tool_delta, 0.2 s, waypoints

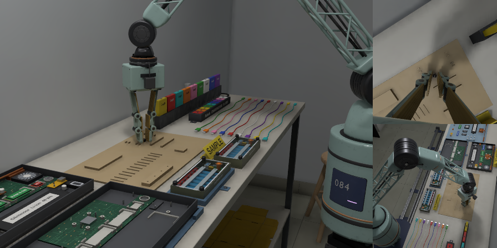R -134 448 1408, 1 100 0, 88 -1 47, 19. Base. Camera 1299, 1 28 96, 100 -2 0

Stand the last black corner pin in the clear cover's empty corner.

R499497486486503465500 B501500500
